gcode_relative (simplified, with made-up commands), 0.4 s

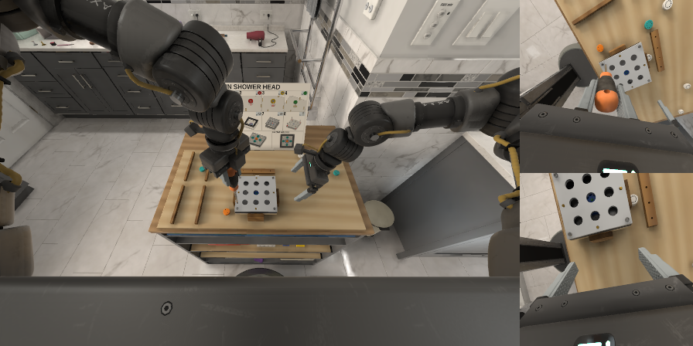R 449 -129 130, 1 42 -91, 100 -1 0, 110. L 391 77 257, 0 0 -100, 77 -63 -1, 33. Base. Head 0 54. Camera 123 0 647, 58 0 -81, 0 -100 0

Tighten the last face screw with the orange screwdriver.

T2 G91 G1 X42.7 Y1.3 Z3.7 A0.0 B-0.2 C41.6 S0.0
